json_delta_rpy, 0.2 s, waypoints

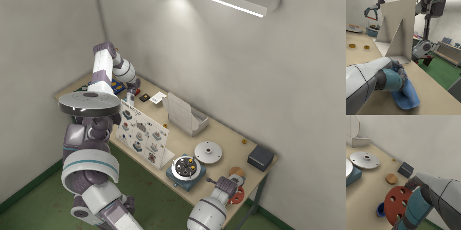R 697 -126 960, 0 1 -100, 71 71 0, 119, tips 22 -11 152, 30 129 154, 6 128 155. L 43 665 820, -68 -32 -66, -43 90 0, 0, tips 44 -96 117, 41 -136 149, 7 -50 80. Base. Camera 388 -939 2440, 2 69 -72, 100 -7 -4

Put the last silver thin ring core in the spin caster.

{"right": {"position": {"x": -0.1, "y": 0.1, "z": 0.8}, "grip": 0.88, "thumb": {"thumb_x": -1.7, "thumb_y": 7.9, "thumb_z": 1.0}, "index": {"index_x": -0.5, "index_y": -10.8, "index_z": 2.9}, "middle": {"middle_x": -0.6, "middle_y": -5.2, "middle_z": 0.4}}, "left": {"position": {"x": -0.2, "y": 0.4, "z": -0.3}, "rotation": {"roll": 0.1, "pitch": 0.0, "yaw": 0.0}, "thumb": {"thumb_x": -0.3, "thumb_y": 0.2, "thumb_z": 0.3}, "index": {"index_x": -0.5, "index_y": -0.2, "index_z": 0.5}, "middle": {"middle_x": -0.1, "middle_y": 0.6, "middle_z": 0.7}}, "base": {"forward": -0.2, "left": 0.0, "turn_left": 0.0}}
